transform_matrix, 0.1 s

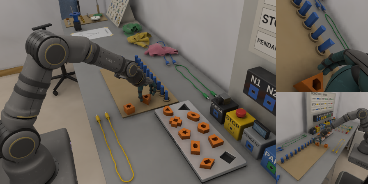R 534 222 39, 0 0 -100, 91 41 0, 53, tips 13 6 104, 20 72 106, 6 72 106. Base. Camera 249 -567 635, 25 79 -56, 94 -34 -7
matrix: -0.405 0.914 -0.003 0.534 0.914 0.405 -0.002 0.222 0.000 -0.003 -1.000 0.039; gripper: 0.053; thumb: 0.013 0.006 0.104; index: 0.020 0.072 0.106; middle: 0.006 0.072 0.106
base: 0.000 0.000 0.000

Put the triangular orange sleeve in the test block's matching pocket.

matrix: -0.405 0.914 -0.001 0.533 0.914 0.405 -0.002 0.222 -0.001 -0.002 -1.000 0.035; gripper: 0.054; thumb: 0.013 0.005 0.104
